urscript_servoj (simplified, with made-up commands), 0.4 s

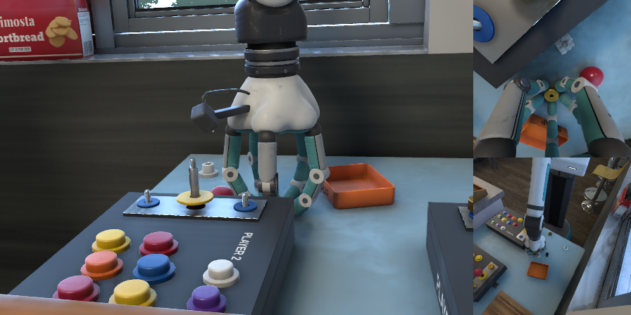R joints -8 60 84 0 36 -69, 650 85 818, 0 0 -100, 22 98 0, 29, tips 0 -24 147, 21 -7 147, 13 18 147, -13 17 147, -22 -7 147. Torso joints 765. Base. Camera 619 -515 1050, -2 96 -28, 100 1 -5
servoj([-0.1432, 1.0454, 1.4705, -0.0018, 0.6214, -1.2052])
rq_move(208)
set_thumb([0.000, -0.024, 0.147])
set_index([0.021, -0.007, 0.147])
set_middle([0.013, 0.018, 0.147])
set_ring([-0.013, 0.017, 0.147])
set_little([-0.022, -0.007, 0.147])
set_torso([0.765])
set_base([0.000, 0.000, 0.0000])

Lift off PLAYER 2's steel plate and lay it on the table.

servoj([-0.1430, 1.0319, 1.4785, -0.0018, 0.6269, -1.2053])
rq_move(197)
set_thumb([0.000, -0.026, 0.147])
set_index([0.025, -0.008, 0.147])
set_middle([0.015, 0.021, 0.147])
set_ring([-0.015, 0.021, 0.147])
set_little([-0.025, -0.009, 0.147])
set_base([0.000, 0.000, 0.0001])
